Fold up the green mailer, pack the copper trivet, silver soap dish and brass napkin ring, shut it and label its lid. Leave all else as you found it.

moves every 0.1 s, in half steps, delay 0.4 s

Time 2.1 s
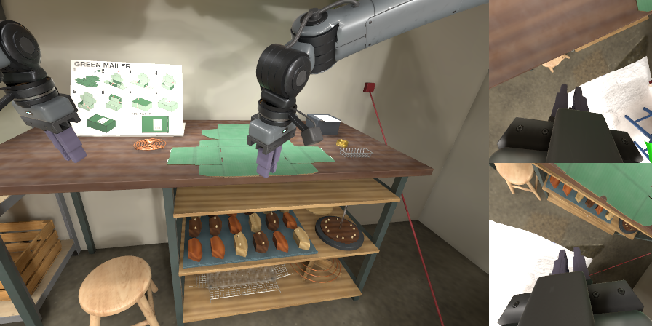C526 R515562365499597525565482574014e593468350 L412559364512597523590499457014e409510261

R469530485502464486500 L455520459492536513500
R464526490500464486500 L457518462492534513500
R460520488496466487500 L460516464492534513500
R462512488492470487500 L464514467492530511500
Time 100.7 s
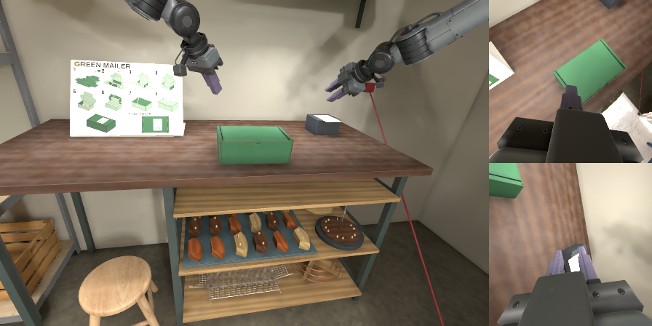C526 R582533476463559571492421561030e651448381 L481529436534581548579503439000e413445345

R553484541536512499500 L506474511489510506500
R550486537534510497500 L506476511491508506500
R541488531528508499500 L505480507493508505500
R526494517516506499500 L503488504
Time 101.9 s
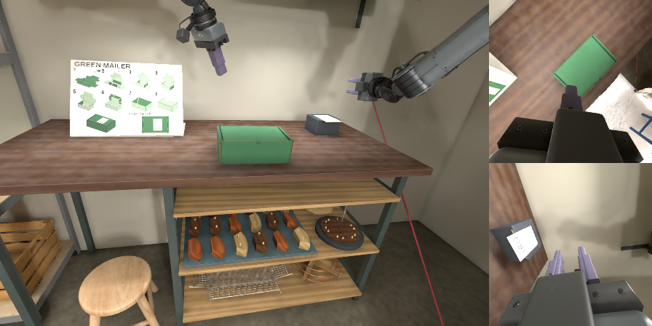C526 R606526494477510597498401510030e638459381 L484518440531590531569501428000e412448361

R500552500e493546503 L500552500e504544499
R500550500e494546503 L500550500e502544500
R500542500e500542500 L500542500e500542500
R500540500e502540500 L500540500e500542500
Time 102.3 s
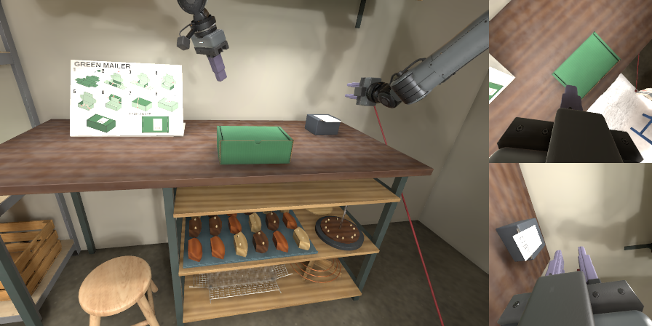C526 R606532494477510597498401510030e638463381 L484523440531590531569501428000e412452361

R500544500e500542500 L500542500e502542500
R500542500e500542500 L500544500e500542500
R500540500e502540500 L500540500e500542502
R500542500e500542500 L500540500e500542500
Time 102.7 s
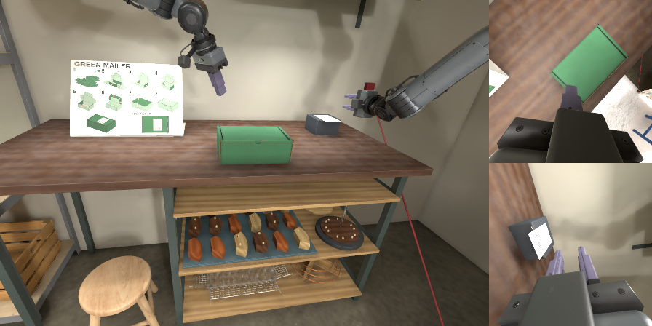C526 R606542494477510597498401510030e637473382 L484534440531590531569501428000e412462361

R500542500e500542500 L500542500e500542500
R500538500e502540498 L500540500e500542502
R500540500e502540498 L500540500e500542502
R500538500e504540499 L500538500e500542502
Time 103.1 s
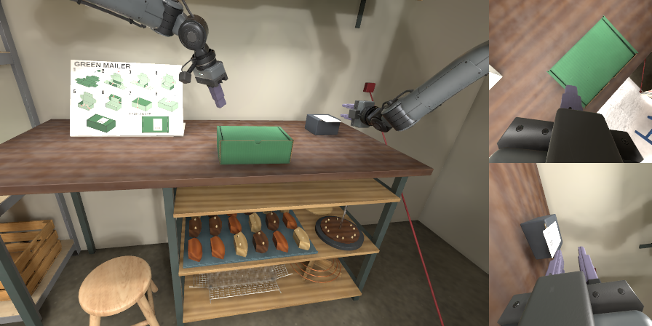C526 R606552494477510597498401510030e637482382 L484543440531590531569501428000e412471361

R500530500e509536496 L500530500e496540503
R500518500e507522497 L500518500e496526503
hold
hold
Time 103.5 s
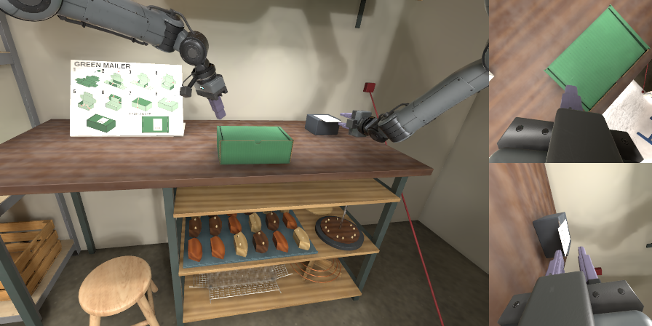C526 R606561494477510597498401510030e637491382 L484552440531590531569501428000e412480361

hold
hold
hold
R493510528500502500494
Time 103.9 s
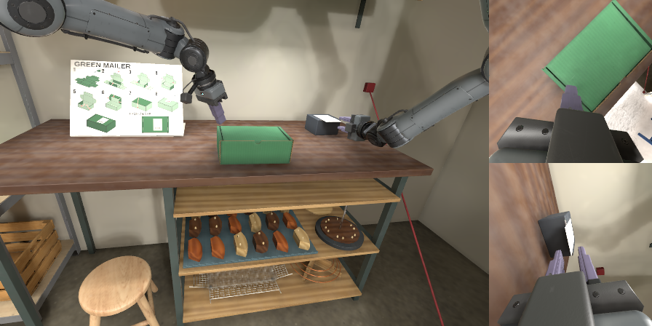C526 R606564494477510597498401510030e638496381 L484555440531590531569501428000e411486361

R488516553500504498486
R485512558
R487506547
R493502540
R492502534
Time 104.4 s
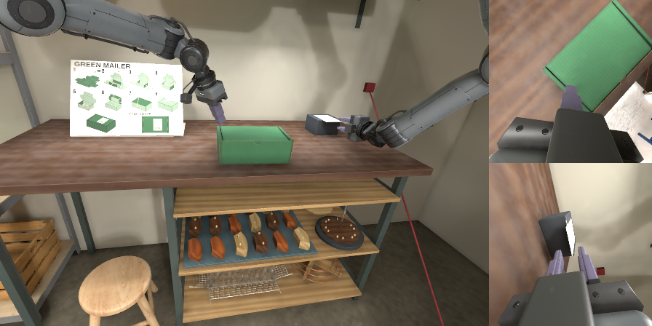C526 R606565496477511597498401510030e637497383 L484555440531590531569500428000e411486361

R496500519
R499500506
hold
R500500500500500500484
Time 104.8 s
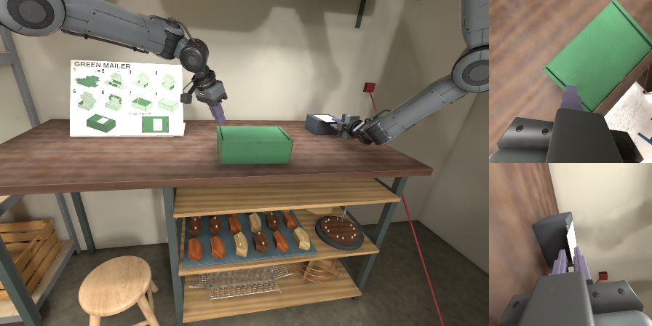C526 R603566508478511597497401510016e631501392 L484555440531590531569501428000e411486361

hold
hold
hold
hold
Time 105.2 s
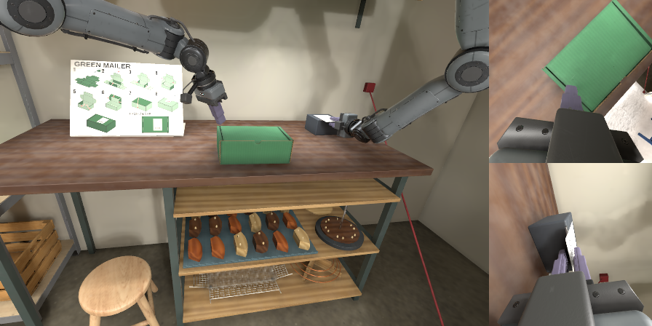C526 R603566510478511597497401510016e630501393 L484555440531590531569501428000e411486361

hold
hold
hold
R501498496
R502486491
